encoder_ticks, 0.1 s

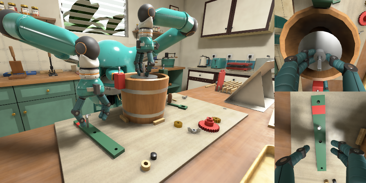R joints 128 58 -101 96 -73 74 122, 530 -137 78, -2 -2 -100, -47 88 -1, 56, tips 0 -37 146, 12 36 147, -12 36 147. L joints 136 64 -83 113 -63 88 93, 425 95 219, 0 -3 -100, 96 28 -1, 23, tips 0 21 145, 12 -19 146, -12 -18 146. Torso joints 385. Base. Camera 967 -123 296, -91 31 -28, 33 95 0
3501,2706,897,3138,1220,2890,3435,56,0,-37,146,12,36,147,-12,36,147,3599,2780,1105,3329,1327,3048,3110,23,0,21,145,12,-19,146,-12,-18,146,385,0,0,2048

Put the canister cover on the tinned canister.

3470,2694,887,3137,1193,2858,3443,56,0,-37,146,12,36,147,-12,36,147,3599,2780,1105,3328,1328,3049,3109,25,0,23,145,12,-21,146,-12,-20,146,385,0,0,2048
